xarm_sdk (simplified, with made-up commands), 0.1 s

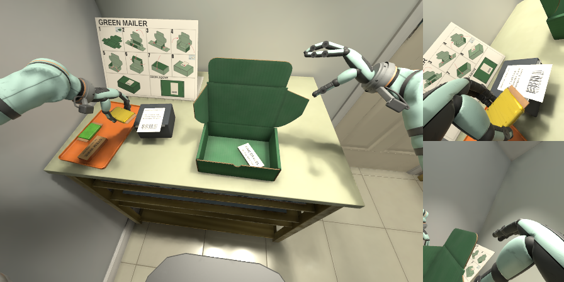R 571 -183 1089, 10 86 -49, 46 40 79, 81, tips 12 -11 103, 18 86 105, 3 89 105. L 535 358 941, 1 1 -100, -94 35 -1, 45, tips 13 -11 104, 17 -68 105, 3 -68 106. Base. Head 7 43. Camera 157 10 1329, 61 9 -79, 12 -99 -2
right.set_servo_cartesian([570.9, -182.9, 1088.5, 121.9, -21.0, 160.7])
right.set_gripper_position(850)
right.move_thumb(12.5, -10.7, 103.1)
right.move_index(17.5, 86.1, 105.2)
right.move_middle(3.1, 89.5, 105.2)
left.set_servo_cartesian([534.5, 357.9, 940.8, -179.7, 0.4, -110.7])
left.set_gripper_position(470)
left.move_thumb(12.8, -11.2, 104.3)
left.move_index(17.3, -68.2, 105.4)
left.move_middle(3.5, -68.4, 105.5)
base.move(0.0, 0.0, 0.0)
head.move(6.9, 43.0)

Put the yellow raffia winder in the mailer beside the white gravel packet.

right.set_servo_cartesian([571.5, -182.8, 1088.3, 121.9, -21.0, 160.7])
right.move_thumb(12.5, -10.8, 103.4)
right.move_index(17.7, 88.9, 104.1)
right.move_middle(3.2, 88.8, 105.0)
left.set_servo_cartesian([509.2, 295.3, 941.6, -180.1, -0.1, -119.0])
left.set_gripper_position(317)
left.move_thumb(13.8, -22.1, 102.7)
left.move_index(17.9, -62.1, 104.5)
left.move_middle(3.6, -64.1, 105.0)
base.move(-0.1, -0.1, 0.0)
